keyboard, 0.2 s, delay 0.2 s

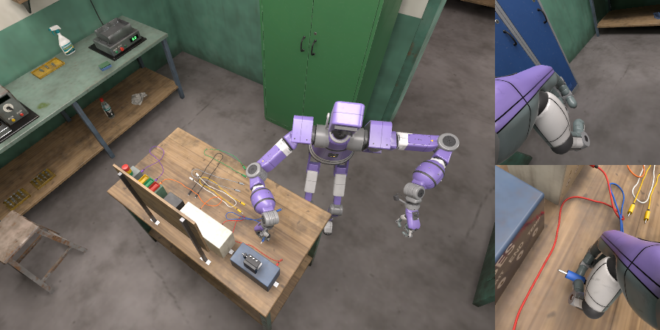R -29 1562 628, 26 90 -35, -70 42 57, 0, tips 17 36 105, 19 56 107, 7 45 63, -10 43 55. L 651 1485 624, -24 97 -6, -24 0 97, 11, tips 17 -28 106, 18 -66 108, 7 -43 74, -10 -40 66. Base. Camera 2427, -6 81 58, 100 8 0

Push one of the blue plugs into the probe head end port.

R> a9 f4 s14
